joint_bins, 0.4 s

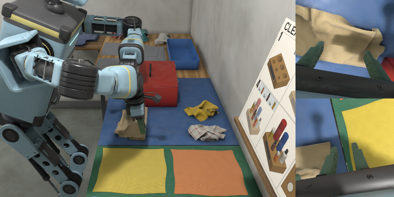R joints 128 51 -124 122 -105 63 -107, 449 -243 100, 18 0 -98, 1 -100 1, 30. L joints 111 6 -106 101 -97 75 -86, 387 -42 71, 1 -1 -100, 6 100 -1, 85. Torso joints 433. Base. Camera 473 -1208 769, 0 87 -48, 100 0 0

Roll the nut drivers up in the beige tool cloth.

129 129 129 124 131 128 122 70 126 127 130 122 133 129 122 197 128 128 128 128
